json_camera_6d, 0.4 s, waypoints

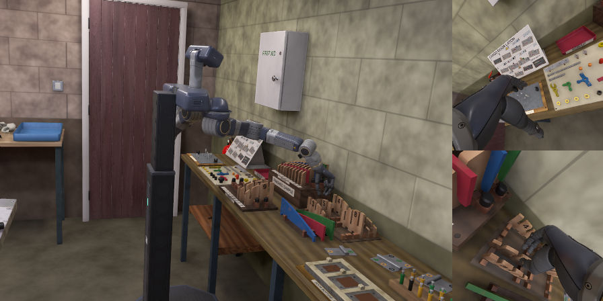R 462 203 1971, -9 100 3, 94 8 34, 17, tips 15 31 125, 24 63 126, 6 63 126, -10 40 66, -22 40 59. L -181 -166 2643, -8 97 21, -83 5 -55, 96, tips 15 12 123, 21 -106 124, 4 -106 125, -13 -107 122, -28 -104 102. Base. Camera 710, 7 -97 -22
{"right": {"position": [0.462, 0.203, 1.971], "rotation": [-0.333, -0.059, 0.941, 0.939, 0.075, 0.336], "gripper": 0.017, "thumb": [0.015, 0.031, 0.125], "index": [0.024, 0.063, 0.126], "middle": [0.006, 0.063, 0.126], "ring": [-0.010, 0.040, 0.066], "little": [-0.022, 0.040, 0.059]}, "left": {"position": [-0.181, -0.166, 2.643], "rotation": [0.551, 0.220, -0.805, -0.831, 0.054, -0.553], "gripper": 0.096, "thumb": [0.015, 0.012, 0.123], "index": [0.021, -0.106, 0.124], "middle": [0.004, -0.106, 0.125], "ring": [-0.013, -0.107, 0.122], "little": [-0.028, -0.104, 0.102]}, "base": [0.000, 0.000, 0.000]}

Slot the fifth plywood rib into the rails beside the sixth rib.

{"right": {"position": [0.463, 0.234, 1.976], "rotation": [-0.340, -0.061, 0.938, 0.936, 0.068, 0.344], "gripper": 0.018, "thumb": [0.015, 0.030, 0.125], "index": [0.024, 0.062, 0.126], "middle": [0.007, 0.063, 0.125], "ring": [-0.010, 0.040, 0.066], "little": [-0.022, 0.040, 0.059]}, "left": {"position": [-0.182, -0.166, 2.643], "rotation": [0.550, 0.220, -0.805, -0.831, 0.054, -0.553], "gripper": 0.096, "thumb": [0.015, 0.012, 0.123], "index": [0.021, -0.106, 0.124], "middle": [0.004, -0.106, 0.125], "ring": [-0.013, -0.107, 0.122], "little": [-0.028, -0.104, 0.102]}, "base": [0.000, 0.000, 0.000]}
